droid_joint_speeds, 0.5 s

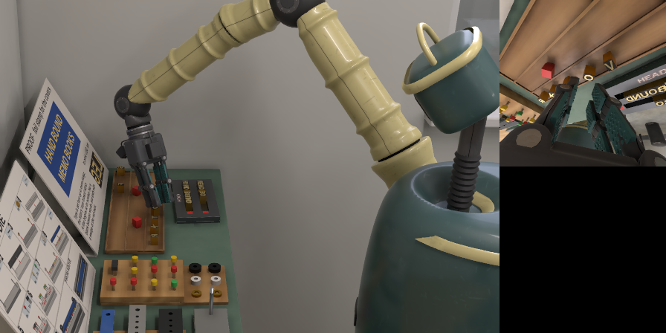R joints 143 16 -7 94 4 -72 23, 690 -357 64, -36 29 -88, -62 -78 0, 24. Torso joints 443. Base. Camera 215 1326 997, 14 -89 -43, -98 -18 5

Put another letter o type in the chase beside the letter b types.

[-0.03, 0.01, 0.00, 0.01, 0.00, 0.04, -0.01, 1.00, 0.000, 0.000, 0.000, 0.000]
